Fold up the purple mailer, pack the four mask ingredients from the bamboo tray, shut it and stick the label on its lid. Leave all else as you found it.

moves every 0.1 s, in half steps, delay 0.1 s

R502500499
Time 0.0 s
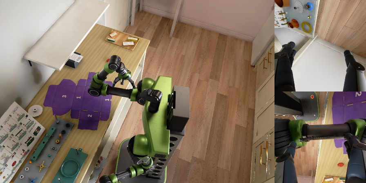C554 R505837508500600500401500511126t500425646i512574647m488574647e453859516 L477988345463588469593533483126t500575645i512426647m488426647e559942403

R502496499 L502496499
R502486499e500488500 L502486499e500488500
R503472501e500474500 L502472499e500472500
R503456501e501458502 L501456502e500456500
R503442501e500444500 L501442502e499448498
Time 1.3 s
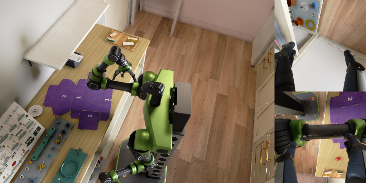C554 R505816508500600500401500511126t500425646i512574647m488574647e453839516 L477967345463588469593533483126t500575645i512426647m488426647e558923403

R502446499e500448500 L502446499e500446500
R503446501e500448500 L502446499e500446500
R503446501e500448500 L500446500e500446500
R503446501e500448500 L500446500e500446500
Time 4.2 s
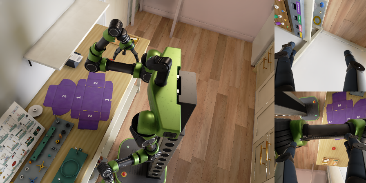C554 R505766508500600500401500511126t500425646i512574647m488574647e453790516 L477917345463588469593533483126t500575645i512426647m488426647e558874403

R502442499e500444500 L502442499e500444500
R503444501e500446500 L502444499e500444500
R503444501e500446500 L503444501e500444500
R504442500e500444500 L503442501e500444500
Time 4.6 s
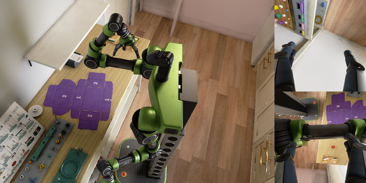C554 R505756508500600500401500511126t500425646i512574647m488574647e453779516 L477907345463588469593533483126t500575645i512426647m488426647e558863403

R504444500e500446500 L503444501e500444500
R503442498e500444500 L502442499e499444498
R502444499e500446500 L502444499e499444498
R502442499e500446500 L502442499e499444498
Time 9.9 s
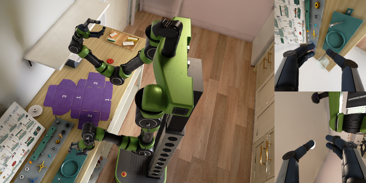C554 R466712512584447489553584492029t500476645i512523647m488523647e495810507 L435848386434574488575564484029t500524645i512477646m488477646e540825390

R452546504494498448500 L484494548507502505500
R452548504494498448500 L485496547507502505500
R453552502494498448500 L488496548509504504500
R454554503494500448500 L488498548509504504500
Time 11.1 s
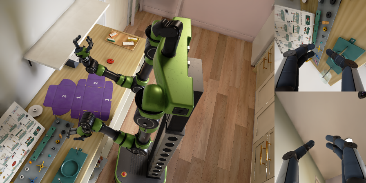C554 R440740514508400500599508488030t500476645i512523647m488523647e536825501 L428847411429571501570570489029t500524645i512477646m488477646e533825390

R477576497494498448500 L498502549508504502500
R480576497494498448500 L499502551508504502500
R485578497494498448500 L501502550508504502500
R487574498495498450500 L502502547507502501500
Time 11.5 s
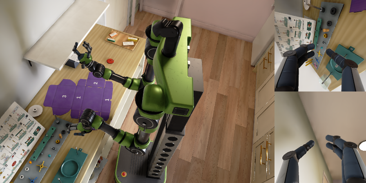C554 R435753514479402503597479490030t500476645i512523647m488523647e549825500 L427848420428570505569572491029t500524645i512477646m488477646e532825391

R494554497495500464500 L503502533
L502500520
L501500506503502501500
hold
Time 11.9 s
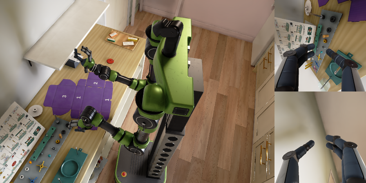C554 R433761513461408505592461491030t500476645i512523647m488523647e555825499 L428848425428569507569572492029t500524645i512477646m488477646e531825392

hold
L502498499500500500500
R502512499500500491500
R499536498498498476500
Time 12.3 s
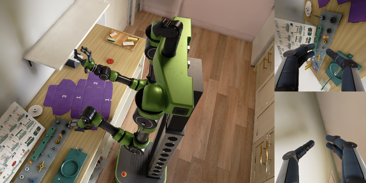C554 R433762513460408506591460491030t500476645i512523647m488523647e555825499 L427848425428569508569572492029t500524645i512477646m488477646e531825391

R498560497496498461500
R500574496494498453500
R503580494494498448500
R506580494494498448500
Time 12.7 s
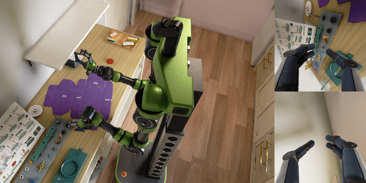C554 R432771513443418507581442492030t500476645i512523647m488523647e564823498 L427848425428569508569572492029t500524645i512477646m488477646e531825391

R508580493494498448500
R509580492494498448500
R512580493494498448500
R514580492494498448500
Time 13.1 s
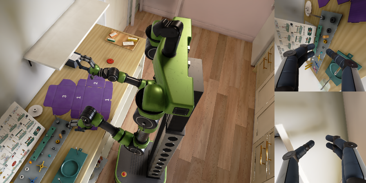C554 R432785512421439509561421496030t500476645i512523647m488523647e572821498 L427848425428569508569572492029t500524645i512477646m488477646e531825392

R517582493494498448500
R518580492494498448500
R518582492494498448500
R517582490495500446500
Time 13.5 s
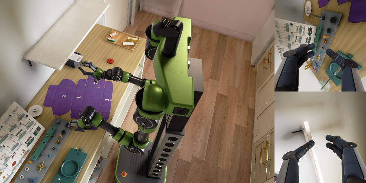C554 R434797511409461510539408499030t500476645i512523647m488523647e576820497 L427848425428569508569572492029t500524645i512477646m488477646e531825392

R516582491495500446500
R515582489496500447500
R511584491494498448500
R508586491494498448500
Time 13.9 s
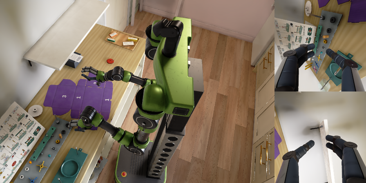C554 R436813509401493510507400502030t500476645i512523647m488523647e576820498 L427848425428569508569572492029t500524645i512477646m488477646e531825392

R504586491494498448500
R500588491496500447500
R492586491496500447500
R485584490495500446500
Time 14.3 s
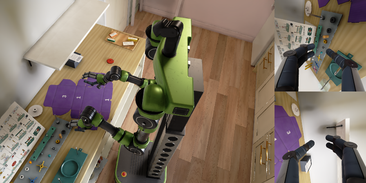C554 R437827508402518509482402505030t500476645i512523647m488523647e571822499 L427848425428569508569572492029t500524645i512477646m488477646e531825392

R476582490495500446500
R469580490496498447500
R460574490497498446500
R452566488497500446500
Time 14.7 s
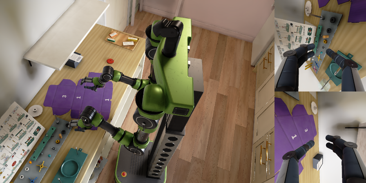C554 R433841507412547508454412508030t500476645i512523647m488523647e557825500 L427848425428569508569572492029t500524645i512477646m488477646e531825392

R443554489497500446500
R435544486497500446500
R441528490498500455500
R461514492
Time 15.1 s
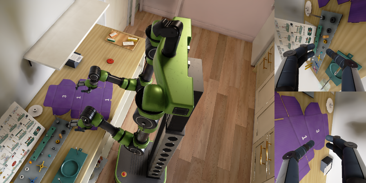C554 R425852505429570507430429509030t500476645i512523647m488523647e535825500 L427848425428569508569572492029t500524645i512477646m488477646e531825391

hold
hold
hold
hold
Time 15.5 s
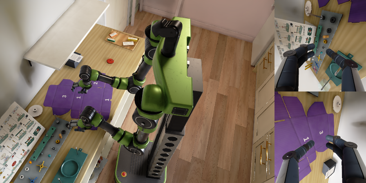C554 R420854504439579507422438509030t500476645i512523647m488523647e524823500 L427848425428569508569572492029t500524645i512477646m488477646e531825391

hold
hold
B499497500
B498489502
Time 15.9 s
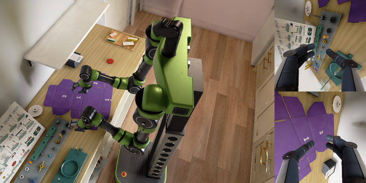C554 R420854504439579507422438509030t500476645i512523647m488523647e524823500 L427848425428569508569572492029t500524645i512477646m488477646e531825391

B495477504
R506498506500500500500 B492465506
B489454507
B487445509
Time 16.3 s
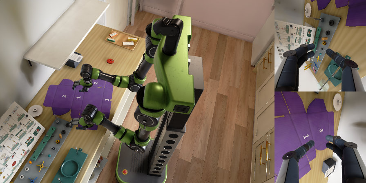C554 R422854509439579507422438508030t500476645i512523647m488523647e526823508 L430848430429570508569572493029t500524645i512477646m488477646e534825399

B486439510
B485436511
B486435511
B486437511
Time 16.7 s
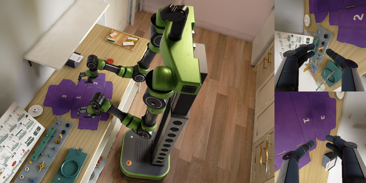C554 R430854533438579504422438506030t500476645i512523647m488523647e534823537 L440848454428569505569572495029t500524645i512477646m488477646e546825428

B487441510
B488448508
B490456507
B492467505
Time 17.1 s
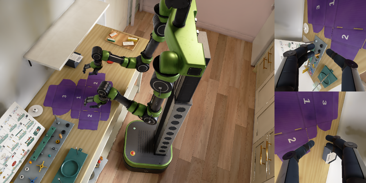C554 R434854551438579503421438504030t500476645i512523647m488523647e538823553 L447848472428569503569572497029t500524645i512477646m488477646e552825445

B495479504
B498491501
hold
hold
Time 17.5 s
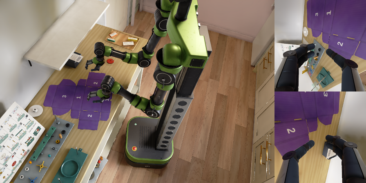C554 R437854559438579502421438503030t500476645i512523647m488523647e540823563 L450848481428569502569572497029t500524645i512477646m488477646e555825455

hold
hold
hold
hold
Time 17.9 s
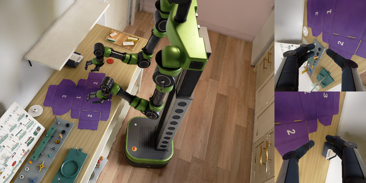C554 R436854558438579502421438503030t500476645i512523647m488523647e540823562 L449848479428569502569572498029t500524645i512477646m488477646e555825454

hold
hold
hold
E509505
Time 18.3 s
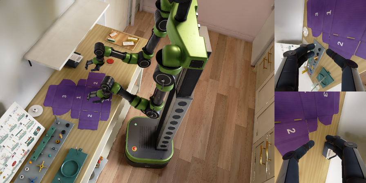C554 R437854559438579502421438503030t500476645i512523647m488523647e540823563 L450848480428569502569572498029t500524645i512477646m488477646e555825454

E532517
E561533
E582545
E583546
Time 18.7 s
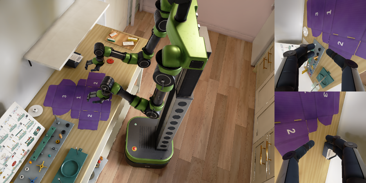C554 R436854558438579502421438503030t500476645i512523647m488523647e540823563 L450848480428569502569572498029t500524645i512477646m488477646e555825454

E561534
hold
hold
hold
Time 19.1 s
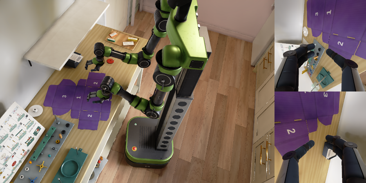C554 R436854558438579502421438503030t500476645i512523647m488523647e540823563 L450848480428569502569572498029t500524645i512477646m488477646e555825454

hold
hold
hold
R472528513 L471522485500500496500
R443560528 L439546470500500494500
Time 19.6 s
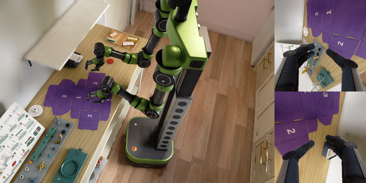C554 R436855559438579502421438503030t500476645i512523647m488523647e540823563 L449849480428570502570572498029t500524645i512477646m488477646e555825455

R417586541 L410564457500500490500
R412594543 L400572454500500490500
R419590539 L398572452500500490500
R435586530 L402572452500500490500
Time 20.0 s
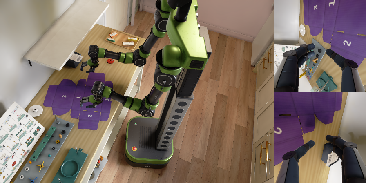C554 R422869565439579502421439503030t500476645i512523647m488523647e529819564 L434860473432574502574568497029t500524645i512477646m488477646e542824457

R459588518 L404570452500498490500
R478592507 L408568453500498490500
R492578500 L420564459500500490500
R498556498 L437564468500500492500
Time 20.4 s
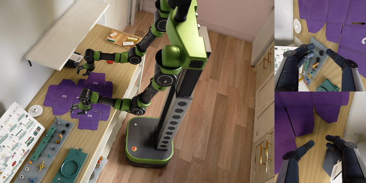C554 R416884567439579502421438503030t500476645i512523647m488523647e522816565 L418872465437577502577563498029t500524645i512477646m488477646e526820457

R500528498 L459572484
L480580495
L494570502
Rt500499501 L500552502
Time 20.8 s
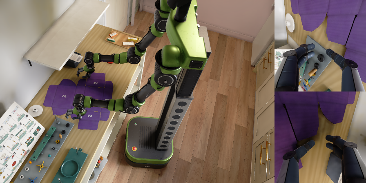C554 R416887567438579502421438503028t500477645i512523647m488523647e522816565 L413884463439579502579561498029t500524645i512477646m488477646e519817456

Rt500498501 L502528502
L502512500
Rt500497501
Rt500496501
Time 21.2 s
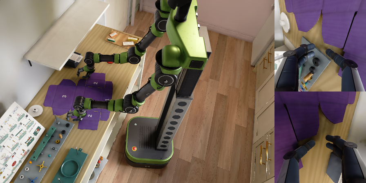C554 R416887567438579502421438503028t500478645i512523647m488523647e522816565 L413888464438579502579562498028t500523645i512477646m488477646e518816457

hold
Rt500495502 Lt500502501
R502500496 L500500504
R502498488 L501498514
R501498482t500495501 L501496522t500503501
R501500478t500494501 L503498526
R501500480500498500500 L503498520t500503501
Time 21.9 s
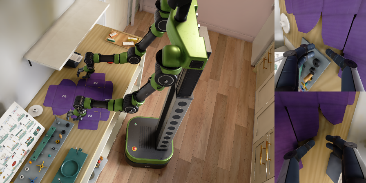C554 R416887566438579502421438503028t500477646i512523647m488523647e522816564 L413887465438579502579562498028t500523645i512477646m488477646e518816457

hold
R504496492494498500500 L502494506506500500500t500503501
R502484494486500501500 L502484504514500499500
R502474494476500501500t500495501 L502472504524500499500
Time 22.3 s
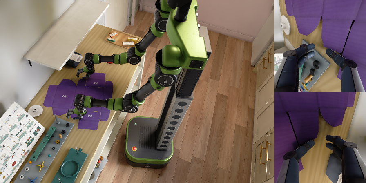C554 R416887564438579502421438502029t500476646i512523647m488523647e521816564 L413887467438579501579562498029t500524646i512477646m488477646e518816458

R502464494470500501500 L502464506530500499500
R502460488462500501500t500499500 L502460512538500499500
R501458482456500502500 L503458518544500500500
R501454470456500502500t500499500 L503454530544500500500
